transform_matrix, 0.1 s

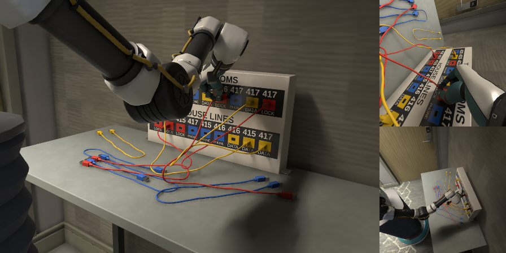R 675 -356 1062, 57 -27 -77, 39 92 -3, 0, tips 16 38 124, 16 54 125, 7 45 62, -10 42 56, -22 42 51. Base. Camera -260 -454 1219, 95 18 -26, 19 -98 3
matrix: -0.717 0.395 0.575 0.675 0.290 0.918 -0.270 -0.356 -0.634 -0.027 -0.773 1.062; gripper: 0.000; thumb: 0.016 0.038 0.124; index: 0.016 0.054 0.125; middle: 0.007 0.045 0.062; ring: -0.010 0.042 0.056; little: -0.022 0.042 0.051
base: 0.000 0.000 0.000

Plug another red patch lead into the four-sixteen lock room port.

matrix: -0.713 0.399 0.576 0.674 0.290 0.917 -0.275 -0.357 -0.638 -0.029 -0.770 1.060; thumb: 0.017 0.058 0.116; index: 0.020 0.034 0.117; ring: -0.011 0.043 0.055; little: -0.021 0.041 0.051
